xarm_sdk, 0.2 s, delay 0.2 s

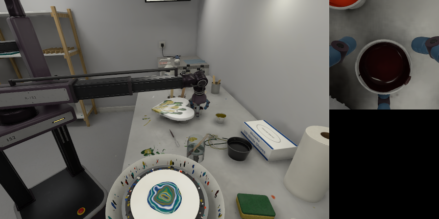R 588 793 32, -16 32 -93, 98 -4 -18, 75, tips 0 -46 147, 39 23 146, -40 23 146. Camera 1054 -43 541, -59 65 -47, 75 66 -3
arm.set_servo_cartesian([587.9, 792.7, 31.8, -169.3, -18.0, 84.4])
arm.set_gripper_position(452)
arm.move_thumb(0.0, -46.1, 146.8)
arm.move_index(39.2, 22.8, 146.4)
arm.move_middle(-39.9, 22.6, 146.2)

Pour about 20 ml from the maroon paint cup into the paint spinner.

arm.set_servo_cartesian([587.9, 792.5, 31.7, -169.2, -18.1, 84.3])
arm.set_gripper_position(368)
arm.move_thumb(0.0, -38.4, 146.1)
arm.move_index(32.7, 19.1, 146.5)
arm.move_middle(-33.4, 19.2, 146.2)
